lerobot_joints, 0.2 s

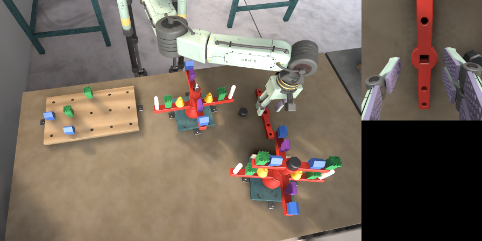R joints -1 103 -87 65 101 -99 -109, 747 351 51, 0 0 -100, -7 -100 0, 54. Torso joints 584. Camera 1126 -23 776, -45 8 -89, 13 99 2
{"j1.pos": -0.6, "j2.pos": 103.2, "j3.pos": -86.6, "j4.pos": 65.2, "j5.pos": 100.6, "j6.pos": -98.7, "j7.pos": -109.2, "grip.pos": 45, "t1.pos": 584.3}

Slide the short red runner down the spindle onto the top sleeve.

{"j1.pos": 0.2, "j2.pos": 102.1, "j3.pos": -86.7, "j4.pos": 66.8, "j5.pos": 99.9, "j6.pos": -97.8, "j7.pos": -108.9, "grip.pos": 45, "t1.pos": 584.2}
